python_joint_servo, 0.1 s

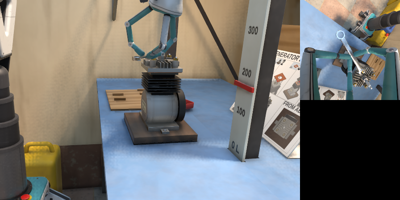R joints 117 58 -116 77 -62 97 99, 522 -332 1000, -25 20 -95, -10 97 23, 6, tips 0 -4 166, 15 9 169, -6 3 167. Torso joints 313. Camera 442 -1052 1121, 13 95 -29, 99 -12 5
arm.servo_j([2.034, 1.007, -2.024, 1.339, -1.082, 1.698, 1.731])
arm.gripper.move(0.006)
arm.move_thumb(0.000, -0.004, 0.166)
arm.move_index(0.015, 0.009, 0.169)
arm.move_middle(-0.006, 0.003, 0.167)
torso.move(0.313)

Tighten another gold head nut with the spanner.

arm.servo_j([2.010, 1.016, -2.022, 1.347, -1.089, 1.673, 1.734])
arm.gripper.move(0.000)
arm.move_thumb(0.000, 0.000, 0.164)
arm.move_index(0.007, 0.004, 0.164)
arm.move_middle(0.001, -0.001, 0.163)
